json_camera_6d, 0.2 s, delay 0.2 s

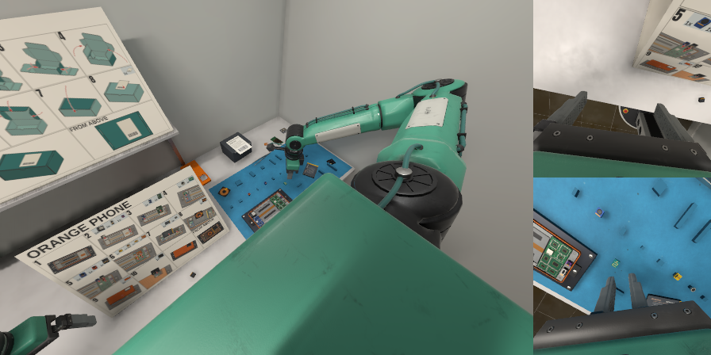R 102 -16 791, -1 60 80, 4 -80 60, 22. L -457 369 390, 0 60 80, 73 -54 41, 110. Base. Head -42 53. Camera 688, 0 -60 -80
{"right": {"position": [0.102, -0.016, 0.791], "rotation": [-0.999, -0.033, 0.015, 0.035, -0.799, 0.600], "gripper": 0.022}, "left": {"position": [-0.457, 0.369, 0.390], "rotation": [-0.679, -0.590, 0.437, 0.734, -0.544, 0.405], "gripper": 0.110}, "base": [0.000, 0.000, 0.000], "head": [-0.729, 0.930]}

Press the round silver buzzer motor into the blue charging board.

{"right": {"position": [0.155, -0.093, 0.845], "rotation": [-0.816, -0.464, 0.344, 0.578, -0.655, 0.487], "gripper": 0.022}, "left": {"position": [-0.457, 0.369, 0.390], "rotation": [-0.679, -0.590, 0.437, 0.734, -0.544, 0.406], "gripper": 0.110}, "base": [0.000, 0.000, 0.000], "head": [-0.729, 0.930]}
